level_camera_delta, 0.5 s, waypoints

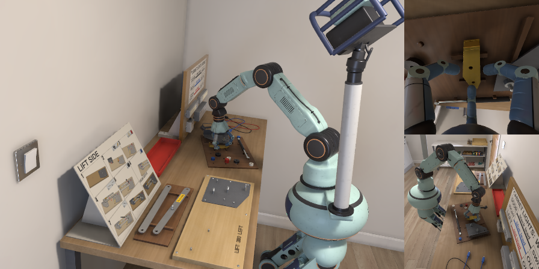R 171 763 1730, 17 99 0, 48 -8 87, 47, tips 0 -32 133, 27 16 133, -27 16 133. Base. Camera 784, 3 38 93, 100 -9 0

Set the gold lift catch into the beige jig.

R500506500500500500500t500501500i500500500m500500500 B500500500
